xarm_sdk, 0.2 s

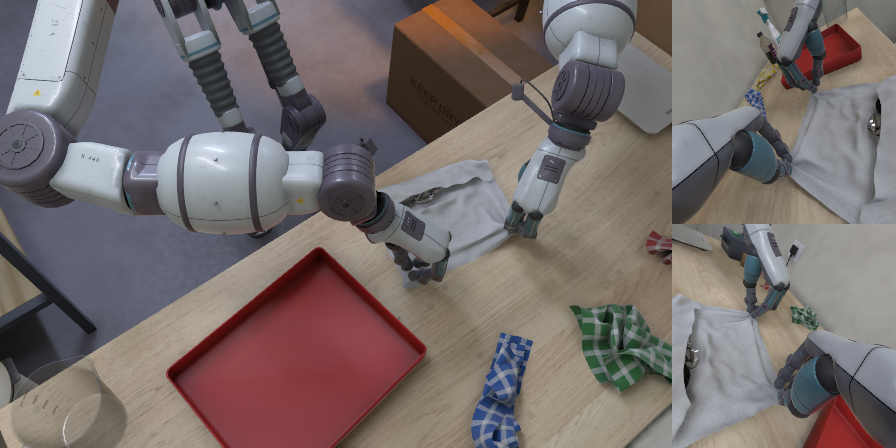R 786 -112 895, 0 0 -100, 82 58 0, 0, tips 19 49 150, 32 65 155, 5 65 154. L 826 97 893, 0 0 -100, -54 84 0, 0, tips 22 -53 153, 30 -69 155, 4 -60 154. Base. Camera 1067 -472 1790, -41 29 -87, 58 81 0
right.set_servo_cartesian([785.6, -111.6, 894.8, -179.9, -0.1, 125.2])
right.set_gripper_position(0)
right.move_thumb(19.4, 49.3, 150.4)
right.move_index(32.2, 65.2, 154.6)
right.move_middle(5.2, 64.9, 154.1)
left.set_servo_cartesian([825.6, 96.7, 893.0, -179.9, 0.1, -147.5])
left.set_gripper_position(0)
left.move_thumb(22.0, -52.6, 153.4)
left.move_index(30.2, -68.6, 154.9)
left.move_middle(4.0, -59.8, 154.0)
base.move(0.0, 0.0, 0.0)

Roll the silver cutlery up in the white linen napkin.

right.set_servo_cartesian([784.4, -109.8, 893.2, -179.9, 1.1, 125.2])
right.set_gripper_position(256)
right.move_thumb(19.4, 27.2, 152.0)
right.move_index(32.3, 87.7, 155.7)
right.move_middle(4.6, 83.1, 154.2)
left.move_thumb(26.0, -86.8, 137.1)
left.move_index(28.9, -46.7, 145.4)
left.move_middle(6.7, -49.8, 148.5)
base.move(0.1, 0.0, 0.0)
